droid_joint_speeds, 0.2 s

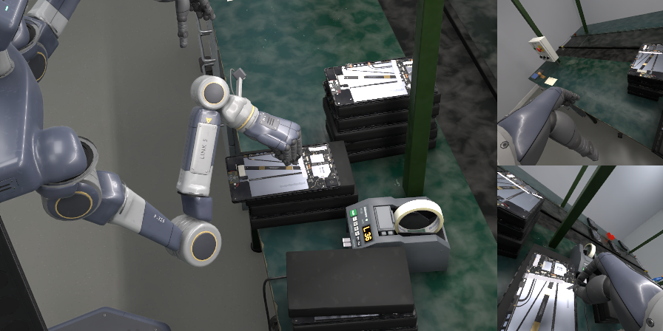R joints 7 45 -32 105 -20 -115 46, 533 -182 177, 16 -12 -98, 79 -58 20, 0, tips 15 40 124, 17 54 126, 7 44 64, -9 40 57, -22 40 52. L joints 36 106 -58 104 75 -115 103, 469 141 335, 11 -20 -97, -78 -63 4, 96, tips 15 12 123, 21 -106 124, 4 -106 125, -13 -107 122, -28 -104 102. Torso joints 558. Camera 18 -1316 1386, 25 67 -70, 91 -41 -7

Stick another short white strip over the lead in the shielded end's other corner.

[0.06, -0.12, 0.08, -0.09, 0.10, 0.16, 0.01, 1.00, 0.000, -0.013, 0.001, -0.001, 0.005, 0.000, 0.000, 0.000, 0.000, 0.000, 0.000, 0.000, 0.000, 0.000, 0.000, 0.00, 0.00, 0.00, 0.00, 0.00, 0.00, 0.00, 0.00, 0.000, 0.000, 0.000, 0.000, 0.000, 0.000, 0.000, 0.000, 0.000, 0.000, 0.000, 0.000, 0.000, 0.000, 0.000, 0.000]
